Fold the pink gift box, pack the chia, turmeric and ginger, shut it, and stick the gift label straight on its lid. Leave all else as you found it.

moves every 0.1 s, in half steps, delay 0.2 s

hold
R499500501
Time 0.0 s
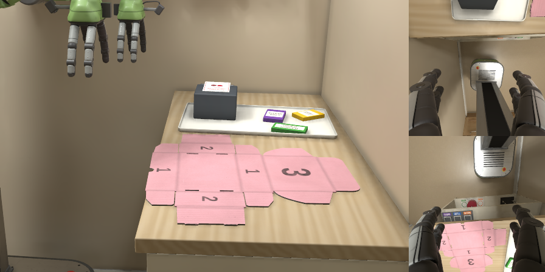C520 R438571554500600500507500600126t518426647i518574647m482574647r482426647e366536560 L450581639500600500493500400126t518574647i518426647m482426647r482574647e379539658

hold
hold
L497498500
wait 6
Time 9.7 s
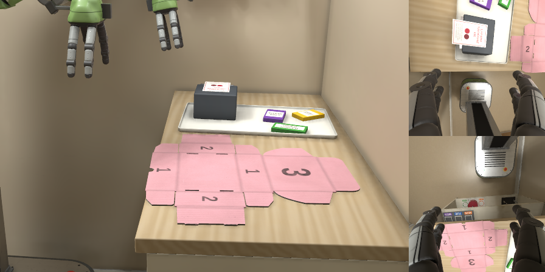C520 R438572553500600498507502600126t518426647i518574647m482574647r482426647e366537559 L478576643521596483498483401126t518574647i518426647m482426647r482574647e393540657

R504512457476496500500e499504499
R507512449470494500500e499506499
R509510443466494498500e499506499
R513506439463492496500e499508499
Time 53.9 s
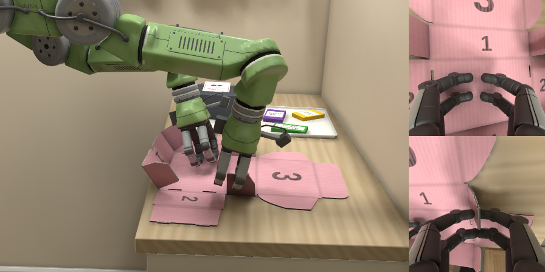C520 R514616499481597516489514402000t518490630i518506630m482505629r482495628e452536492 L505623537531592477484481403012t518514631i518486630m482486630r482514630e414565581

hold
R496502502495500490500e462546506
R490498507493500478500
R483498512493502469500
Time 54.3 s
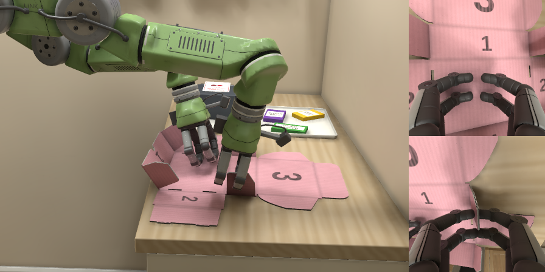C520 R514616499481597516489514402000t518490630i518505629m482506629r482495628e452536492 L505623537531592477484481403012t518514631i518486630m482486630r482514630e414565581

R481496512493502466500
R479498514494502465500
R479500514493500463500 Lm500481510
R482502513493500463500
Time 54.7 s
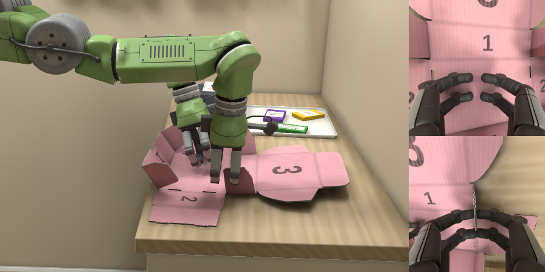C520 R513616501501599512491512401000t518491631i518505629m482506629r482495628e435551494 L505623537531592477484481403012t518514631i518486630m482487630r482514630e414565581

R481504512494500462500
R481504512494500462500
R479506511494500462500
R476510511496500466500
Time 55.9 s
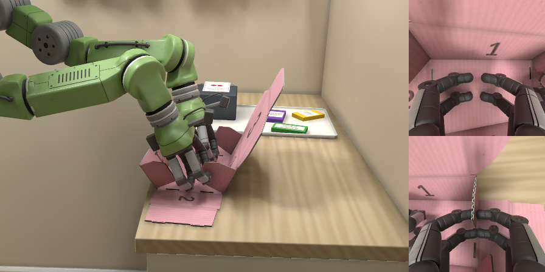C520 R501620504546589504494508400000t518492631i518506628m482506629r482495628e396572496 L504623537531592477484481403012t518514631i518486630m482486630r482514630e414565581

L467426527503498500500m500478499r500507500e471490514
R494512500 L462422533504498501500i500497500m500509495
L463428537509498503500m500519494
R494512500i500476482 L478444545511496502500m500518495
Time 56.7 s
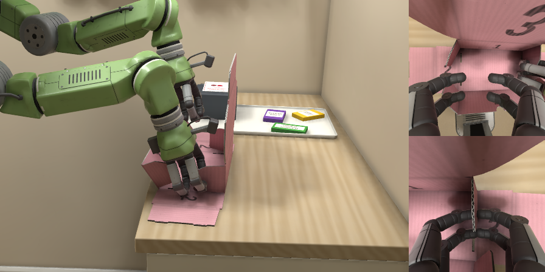C520 R499624504536593505494508400000t518492629i518506630m482505629r482495628e400571497 L495602550530594486487490401035t518525631i518475631m482473631r482525631e406560585

L513506533
hold
hold
hold
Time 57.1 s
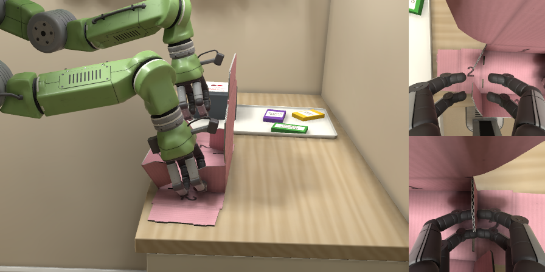C520 R499624504536593505494507400000t518492629i518506630m482505629r482495628e400571496 L500603562527596497491500400035t518525631i518475631m482474631r482525631e410559586

hold
hold
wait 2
Re500490500 L503526500502502513500e524484495
L506550500504504525500e548478490
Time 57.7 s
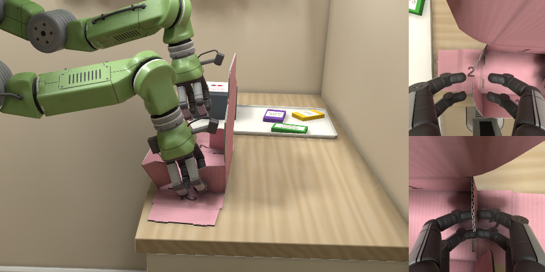C520 R499624504536593505494508400000t518492629i518506630m482505629r482495628e400571496 L500603562528596497491500400035t518525631i518475631m482474631r482525631e410559586

L508562500504504531500e562482486
L507562501503504530500t500498499i500503500m500503500r500497500
L503538497502502518500t500496499i500505500m500505500r500495500
L498512493t500496500i500505500m500505500r500495500
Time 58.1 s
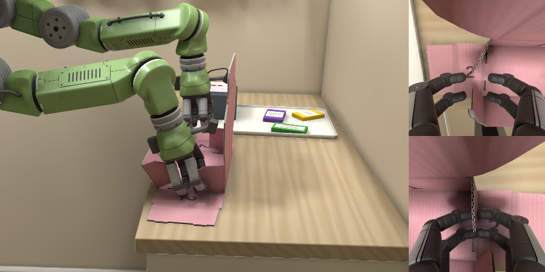C520 R499624504536593505494508400000t518492629i518506630m482505629r482495628e400569496 L500613562510599499489500401035t518525631i518475631m482474631r482525631e418556584

Rt500516488 L497500489t500497500i500505500m500505500r500495500
L497498489t500498500i500505500m500505500r500495500
L498498490t500497500i500505500m500505500r500495500
L498498490t500497500i500499500m500505500r500495500
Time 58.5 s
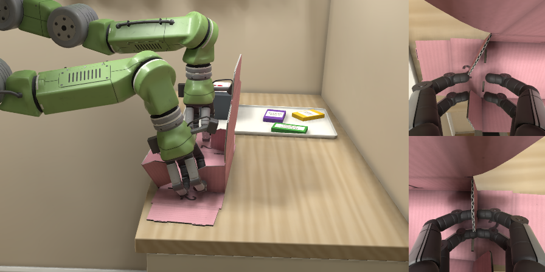C520 R499624504536593505494508400000t518492629i518506630m482505629r482495628e400569497 L500617561505600500488500401024t518521631i518481631m482480631r482519631e423555582

L498500490t500496500i500498500m500505500r500495500
L500500489t500496500m500505500r500495500
L500500489t500496500m500505500r500496500
L498498490t500496500
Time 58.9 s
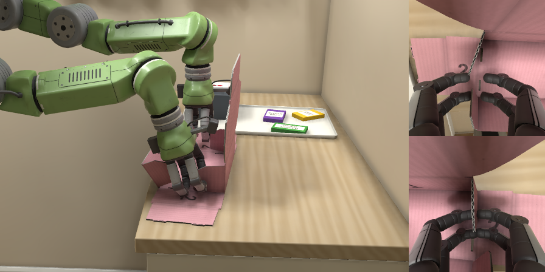C520 R499624504536593505494508400000t518492629i518506630m482505629r482495628e400569497 L500617559505600500488500401021t518517631i518480631m482486631r482513631e423554582

Lt500496500
Lt500501500
Lt500500499i500505498m500504498r500496498
Lt500498497i500509496m500508495r500492496
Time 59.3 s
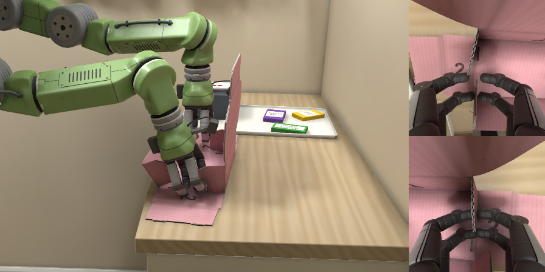C520 R499624504536593505494508400000t518492629i518506630m482505629r482495628e400569497 L500617558505600500488500401016t518512631i518480631m482489631r482510631e423554581

Lt500493495i500513493m500512492r500489493
Li500511494m500511493r500490493
Li500507496r500490494
Lt500499500i500503499
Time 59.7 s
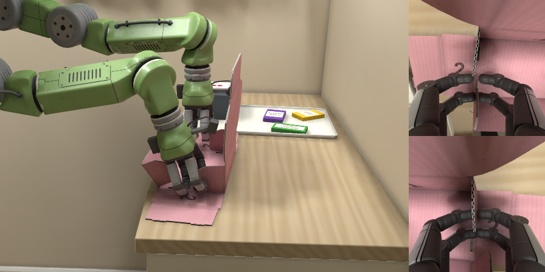C520 R499624504536593505494508401000t518492629i518506630m482505629r482495628e400569496 L500617558505600500488500401004t518508627i518489627m482492629r482507629e423554581

hold
Ri499475481
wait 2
L504502498498502490500
L510506498496506480500
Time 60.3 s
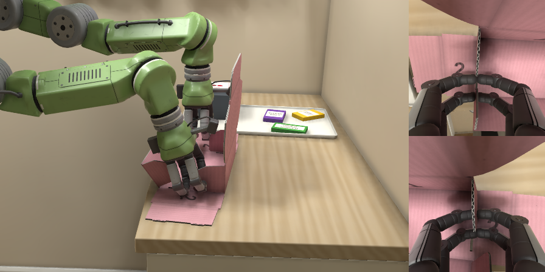C520 R499624504536593505494508401000t518492629i518506630m482505629r482495628e400569496 L500617558505600500488500401000t518507626i518492625m482492629r482507629e423554581

L510508498495506476500
L510508498496504477500
L511512500496500480500
L508512500498500485500
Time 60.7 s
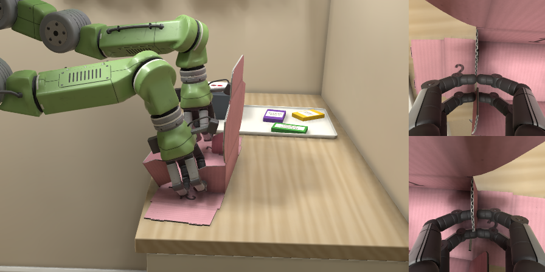C520 R499624504536593505494508401000t518492629i518506630m482505629r482495628e400569496 L502618558518598497484500401000t518507626i518492625m482492629r482507629e418558582

L503512500
Li500500501
hold
R500500500500500500500 L500500500500500500500
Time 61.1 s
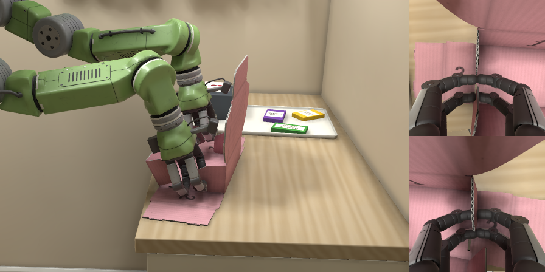C520 R499623504536593505493508401000t518492629i518507630m482505629r482495628e400569496 L504618558527596496484500401000t518507626i518493624m482492628r482508629e414561584

hold
hold
Li500501500
hold
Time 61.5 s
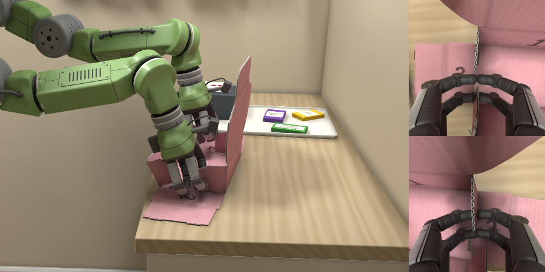C520 R500623504536593504493507401000t518492630i518506630m482505629r482495628e400569496 L504618558527596496483500401000t518507626i518492625m482492628r482508629e414561584

L499500501t500501500i500501500m500510495r500491494
R496506502 L500500506t500506502i500495502m500502498r500499497
R496508502 L502500510t500514504i500486504m500489501r500511500
R494508503 L503498511t500517505i500482505m500482502r500518502
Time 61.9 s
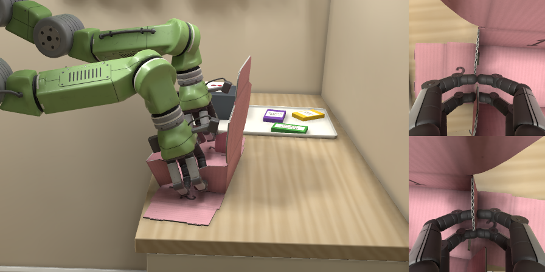C520 R500623504536593504493507401000t518492630i518506630m482505629r482495628e400569496 L504618558527596496483500401000t518508627i518493625m482492628r482508629e414561584

R494510503 L503498514t500513504i500485504m500482503r500517503
L503498514t500507502i500492502m500490502
L502498513m500496500r500504500
Ri499475480 Lt500501499
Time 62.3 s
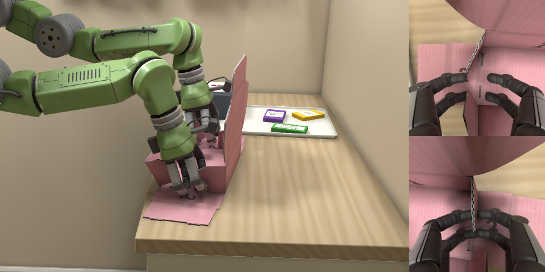C520 R499624504537593504493507401000t518492630i518506630m482505629r482495628e400569497 L505618560527596496484500401034t518525632i518475631m482476631r482524631e414561584

Lt500499498
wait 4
L499498501
hold
hold
L507500504500504508500
L514500505502508515500t500498500i500503500m500502500r500497500
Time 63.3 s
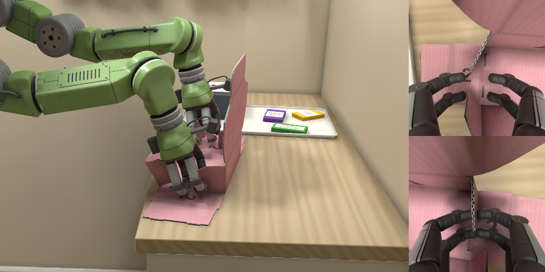C520 R499624504537593504493507401000t518492630i518506630m482505629r482495628e399569497 L505618561527596496484500401036t518526630i518474631m482474630r482526631e414561585

L511498500t500495500i500505500m500505500r500495500
L501498496i500505500r500495500
L495498493i500505500m500505500r500495500
L497498492500502500500t500498500i500505500m500505500r500495500
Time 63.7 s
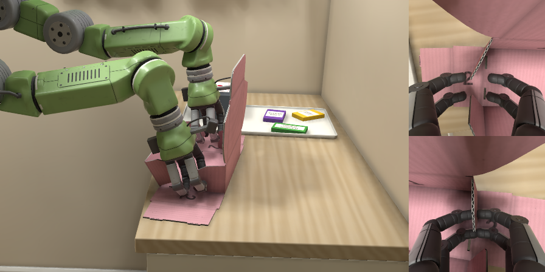C520 R499624504537593504493507401000t518492630i518506630m482505629r482495628e399569497 L507618562520598496480500402032t518524630i518476631m482476630r482524631e420558584

Rt500515489i499475480 L497498492t500498500i500505500m500505500r500495500
Ri499475479 L497500492t500497500i500505500m500505500r500495500
Ri499475479 L497500492t500497500i500506500m500505500r500495500
Ri499475480 L497500492t500496500i500506499m500505500r500495500
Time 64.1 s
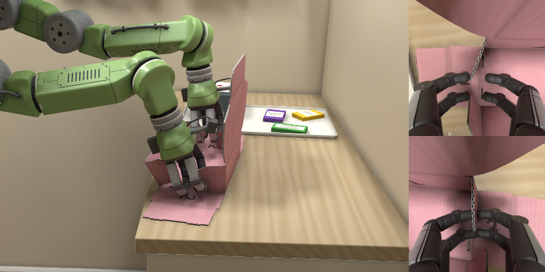C520 R499624504537593504493507401000t518492630i518506630m482505629r482495628e399569497 L507618560520598496479500402023t518520631i518482631m482481630r482518631e420558583

Ri499475480 L498498490t500496500i500505499m500505500r500495500
Ri499475479 L497498492t500496500m500505500
Ri499475479 Lt500496500i500502500m500503500
Ri499475479 L499500499t500496500
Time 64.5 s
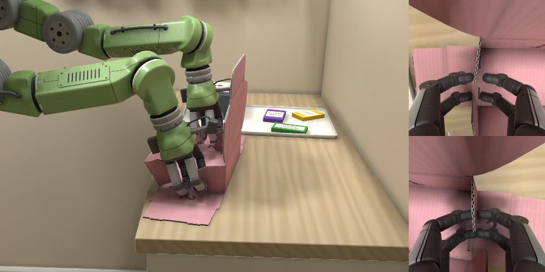C520 R499624504537593504493507401000t518492630i518506630m482505629r482495628e399569497 L506618558520598496479500402012t518515631i518488631m482487631r482512631e420558583

Ri499475479 Lt500500499i500503499m500502499r500497499
Ri499475479 Lt500498497i500506496m500506496r500493496
Ri499475479 Lt500496496i500511494m500511494r500490494
Ri499475479 Lt500494496i500511493m500511493r500490493
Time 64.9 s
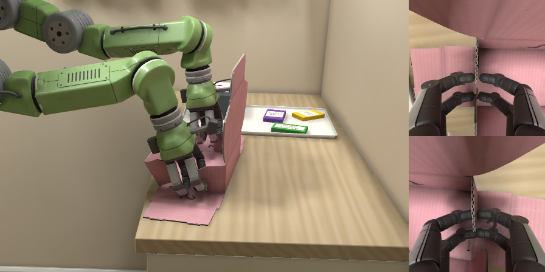C520 R499624504537593504493507401000t518492630i518506630m482505629r482495628e399569497 L506618558520598496479500402006t518511630i518490631m482490631r482510630e420558583

Ri498475479 Li500508495
Ri498475479 Lt500496498i500507496m500509495r500491495
Ri498475479
Ri498475479
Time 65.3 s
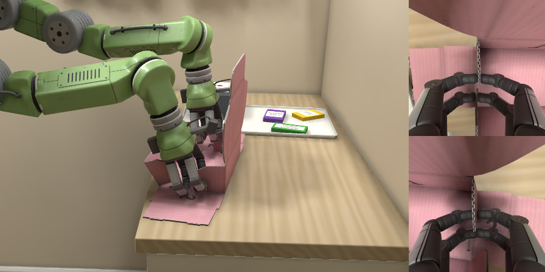C520 R499624504537593504493507401000t518492630i518506630m482505629r482495628e399569497 L506618558520598496479500402000t518510628i518494628m482493628r482507628e420558583

Ri498475479
Ri498475479
Ri498475479
Ri498475479
Ri498475479 L501504499498500493500
Ri498475479 L503510497497500486500
Rt501515489i498475479 L504514496497500483500
Ri498475479 L504514496497500483500
Ri498475479 L503510497498500487500
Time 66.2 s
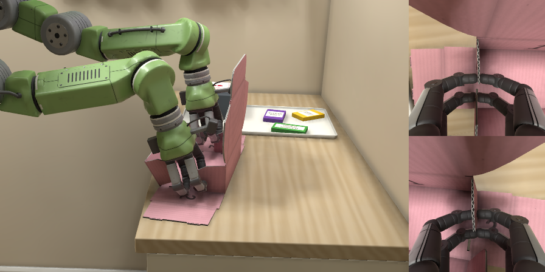C520 R499623504537593504493508401000t518492630i518506630m482505629r482495628e399569497 L507619557524597495480500402000t518510628i518494628m482493628r482506628e418560583

Ri498475479
Ri498475479 L500506500500500500500
Ri498475479
R496506499t499512492i499480485m500482487r500518487
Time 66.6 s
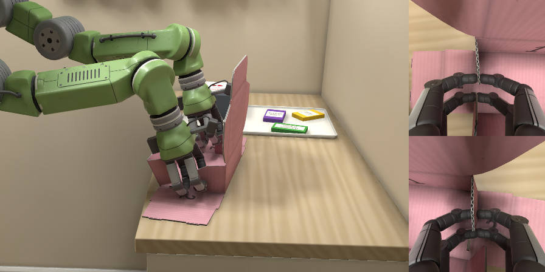C520 R499624504537593504493507400000t519492630i518506630m482505629r482495628e400569497 L508620557532594493480500402000t518510628i518494628m482493628r482506628e414563584

R497504494t500504498i499492496m500493497r500507497
R497504492t500499500i500500501m500500501r500500501
R497502492t500499500i500501500m500501500r500499500
R497500489t500498500i500502500m500502500r500499500
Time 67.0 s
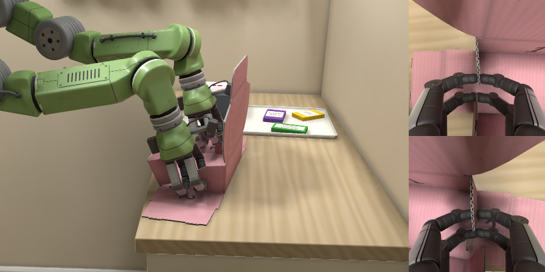C520 R499623504537593504493507400000t519491630i518506630m482506629r482495629e399569496 L508620557532594493480500402000t518510628i518494628m482493628r482506628e414562584

R498498487t500498500i500503500m500502500r500499499
R497496489500502503500m500502499r500499499
R490488496499508510500t500493500i500508500m500508500r500491500
R485478502496514519500t500488501i500513500m500514501r500485501
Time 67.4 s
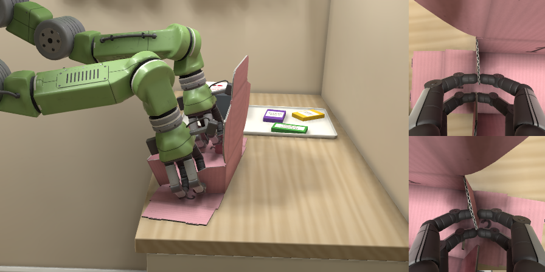C520 R499623502536593505493508401004t519489630i518509630m482508630r482493629e399569496 L508620557532594493480500402000t518510628i518494628m482493628r482506628e414562584

R480472506494518524500t500485501i500516500m500517501r500483501 L497506500
R480472506492518526500t499490501m500512501r500488501
R487482505495512517500
hold
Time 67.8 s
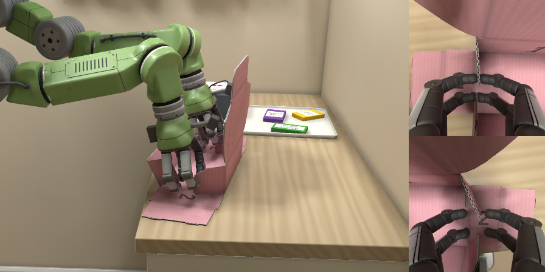C520 R495619502523597499482503402032t519475631i518523630m482523630r482478630e403566497 L508620557532594493480500402000t518510628i518494628m482493628r482506628e414562584

Rt500500499
Rt500501499m500501500
hold
hold
R497498500
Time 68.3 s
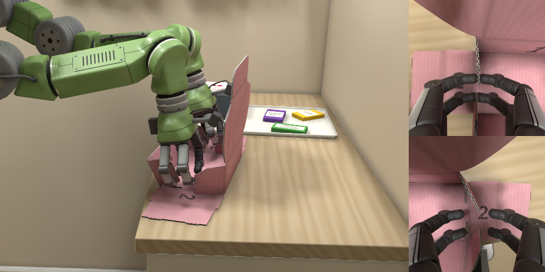C520 R494618502518598497479501402038t518473630i518527630m482527631r482474630e406563498 L508620557532594493480500402000t518510628i518494628m482493628r482506628e414562584

hold
R497498500
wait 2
R499498501t500503500i500497500m500497500r500502500
R502498504t500502499i500497499m500497499
R502498507t500505498i500493497m500493497r500507497
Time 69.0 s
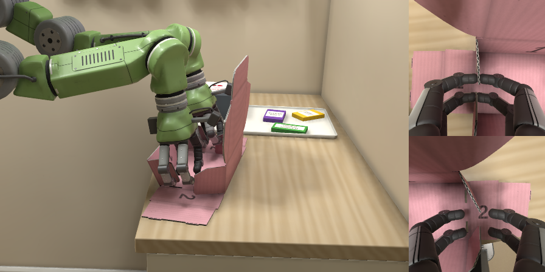C520 R494617502518598497479501402037t518473630i518527630m482527631r482474630e406563498 L508620557532594493480500402000t518510628i518494628m482493628r482506628e414562584

R502498510t500503500i500496500m500496500r500504500
R502498510t500503501i500497501m500496501r500504501
R502500510i500497502m500497502r500503502
R500500508t500503501i500496501m500496501r500504501
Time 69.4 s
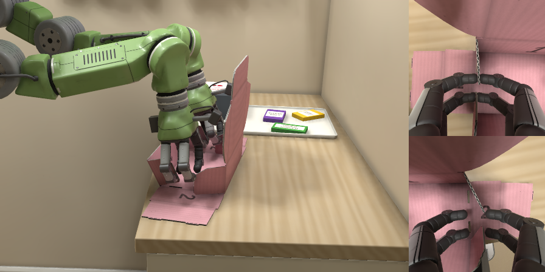C520 R494617504518598497479501402027t518478630i518521629m482521629r482479629e406563498 L508620557532594493480500402000t518510628i518494628m482493628r482506628e414562584

R502500510t500503500i500495500m500495500r500505500
R502498510t500504500i500495500m500495500r500505500
R502500510t500504500i500495500m500495500r500505500
Rt500504500i500495500m500495500r500505500
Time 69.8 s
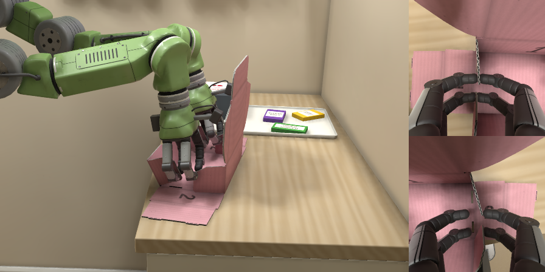C520 R495617506518598497479501402020t518481631i518517631m482517631r482484631e407562499 L508620557532594493480500402000t518510628i518494628m482493628r482506628e414562584

Rt500504500i500495500m500495500r500504500
R499498501t500504500r500503500
Rt500504500i500495500m500495500r500505500
Rt500504500i500495500m500494500r500505500
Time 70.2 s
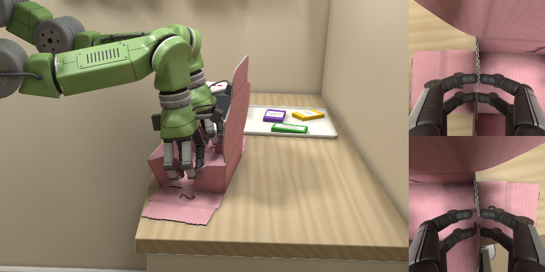C520 R495617507518598497479501402009t518486631i518512631m482512631r482489631e408562499 L508620557532594493480500402000t518510628i518494628m482493628r482506628e414562584

Rt500504500i500495500r500505500
Rt500504500i500495500m500500499r500501500
Rt500500499i500498498m500497498r500502498
Rt500503497i500493495m500491495r500508495
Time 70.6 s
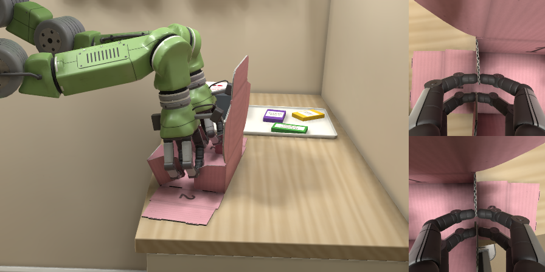C520 R495617507518598497479501402000t518491631i518507632m482508632r482492632e408562499 L508620557532594493480500402000t518510628i518494628m482493628r482506628e414562584

Rt500507495i500488492m500486492r500513492
Rt500509494i500486491m500484490r500515491
hold
R501498493500498500500 L495506493500498500500
R506498481500494500500 L491506483500494500500
R510498471500490500500 L489506474501490501500
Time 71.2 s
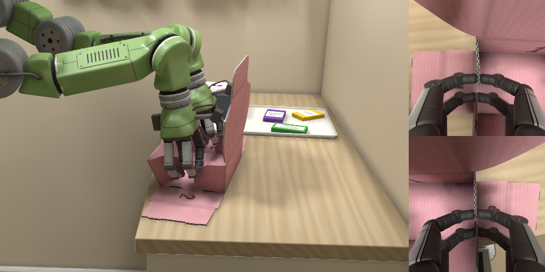C520 R495617507518598497479501402000t518492630i518506630m482507631r482493631e408562499 L508620557532594493480500402000t518510628i518494628m482493628r482506628e414562584

R511498467500488500500r500515490 L489506471500488503500
R510500468500488500500 L489506471500488503500
R512498470499488499500 L488506472500488500500
R512498470499488499500 L488506472500488500500
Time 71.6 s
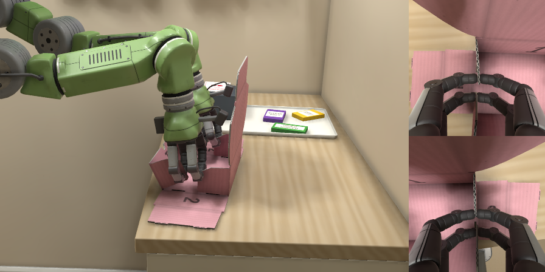C520 R497617502518598498484500401000t518492630i518506630m482507631r482493631e409562497 L507620553533594495486500401000t518510628i518494628m482493628r482506628e414562582

R510498468501488499500 L488506472501490501500
R509498476501490499500 L489506476501492501500
hold
hold
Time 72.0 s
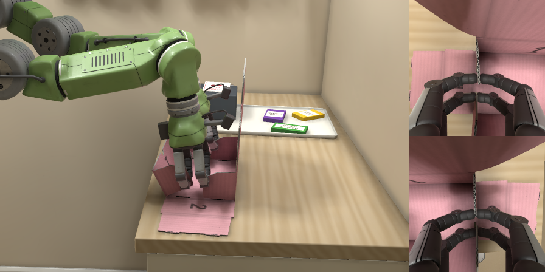C520 R500617495518598499493501400000t518492630i518506630m482507631r482493631e411562495 L505620547533594498494500400000t518510628i518494628m482493628r482506628e414561580

hold
hold
R497498500
hold
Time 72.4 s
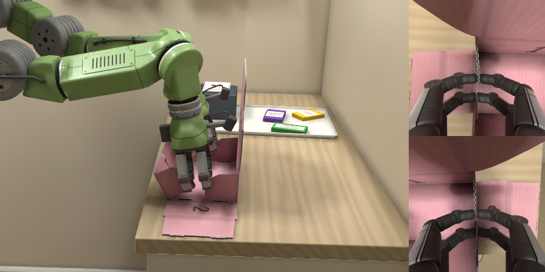C520 R501617494519598500495501400000t518492630i518506630m482507631r482493631e412562495 L505620545533594499497500400000t518510628i518494628m482493628r482506628e414561579

R500502500500498497500 L497510500500500497500
R504508501498498493500 L500514500500502492500
R507510501498500490500 L501516501499504486500
R507514501498500490500 L501518501499504486500
R504514501500500494500 L500518500
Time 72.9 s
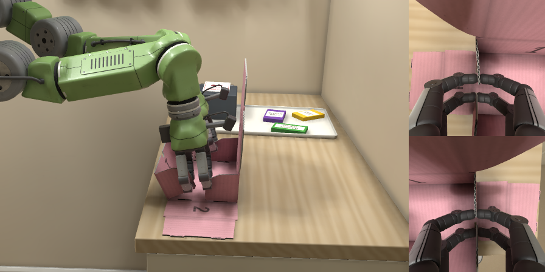C520 R501618494521598499495500400000t518492630i518506630m482507631r482493630e411563495 L505620545536593498496500400000t518510628i518494627m482493628r482506628e413562579

hold
L499516501501500501500
hold
Rt501507496i500487492
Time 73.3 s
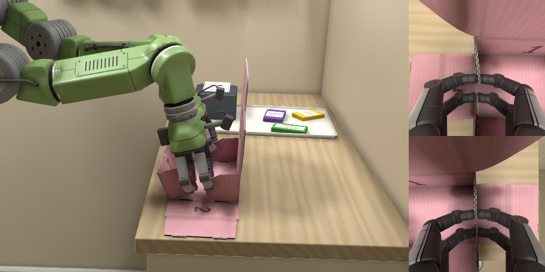C520 R502618494526597499495500400000t518492629i518506630m482507631r482493630e410564495 L506620545543590497495500400000t518510628i518494627m482493628r482506628e410564580

Lt500497499i500506497m500507497r500493497
L499512501t500499500i500503499m500503499r500497499
L499510501t500501500i500500501m500500501r500501500
L499506501i500499500m500499500
L499502501t500502500i500498500m500498500r500501500
L499494501t500503500i500497500m500498499r500502500
